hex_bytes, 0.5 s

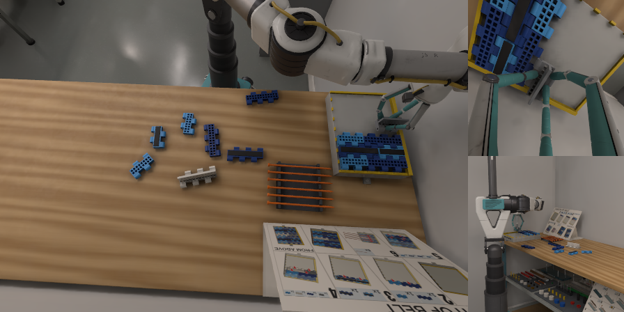R 482 600 337, 1 100 -1, 6 1 100, 24, tips 0 -24 199, 13 8 199, -14 8 199. Base. Camera 682, 0 94 34, 100 0 0

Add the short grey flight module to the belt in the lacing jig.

7D07F28EAAD78157E5F1E8007B081385783D82479E84182A800800800
